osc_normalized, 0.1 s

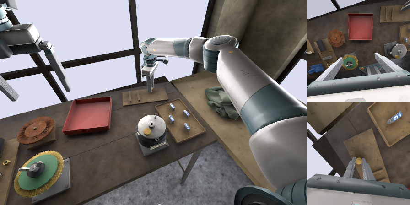R 773 -199 834, -1 0 -100, -79 61 0, 25. L 519 199 1123, 0 0 -100, 0 -100 0, 128. Base. Camera 134 -23 1387, 67 -20 -72, -29 -96 0

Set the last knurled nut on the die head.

[-0.017, 0.005, 0.040, 0.006, -0.001, 0.049, 1.00, 0.000, 0.002, 0.000, 0.000, 0.000, 0.000, -1.00, 0.000, 0.000, 0.000]
